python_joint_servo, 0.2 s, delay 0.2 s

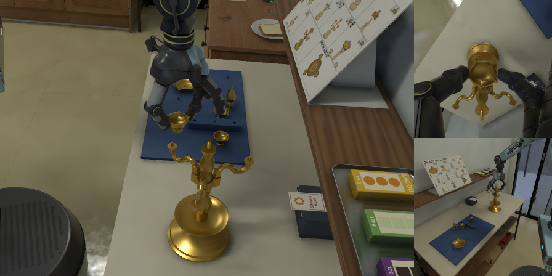R joints 59 26 23 103 -15 52 -50, 541 -440 315, 1 -4 -100, 94 34 0, 42, tips 0 -34 176, 30 111 168, 0 32 178, -30 99 174. Torso joints 564. Camera 301 -1159 906, 31 70 -65, 94 -34 8
arm.servo_j([1.037, 0.462, 0.395, 1.790, -0.253, 0.902, -0.872])
arm.gripper.move(0.042)
arm.move_thumb(0.000, -0.034, 0.176)
arm.move_index(0.030, 0.111, 0.168)
arm.move_middle(0.000, 0.032, 0.178)
arm.move_ring(-0.030, 0.099, 0.174)
torso.move(0.564)

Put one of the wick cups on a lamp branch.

arm.servo_j([1.054, 0.469, 0.377, 1.777, -0.250, 0.900, -0.874])
arm.gripper.move(0.028)
arm.move_thumb(0.000, -0.029, 0.175)
arm.move_middle(0.000, 0.023, 0.176)
arm.move_ring(-0.030, 0.099, 0.173)
